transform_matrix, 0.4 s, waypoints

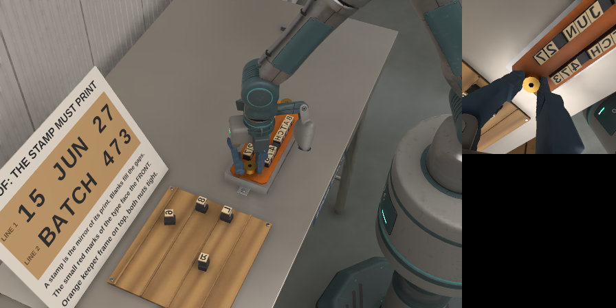R 475 11 51, 0 0 -100, -97 -24 0, 27. Base. Camera 446 913 1129, 6 -65 -76, -100 -10 0
matrix: 0.243 -0.970 0.003 0.475 -0.970 -0.243 -0.005 0.011 0.006 -0.002 -1.000 0.051; gripper: 0.027
base: 0.000 0.000 0.000

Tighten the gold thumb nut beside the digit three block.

matrix: -0.613 -0.790 0.001 0.478 -0.790 0.613 0.002 0.023 -0.002 0.001 -1.000 0.051; gripper: 0.015
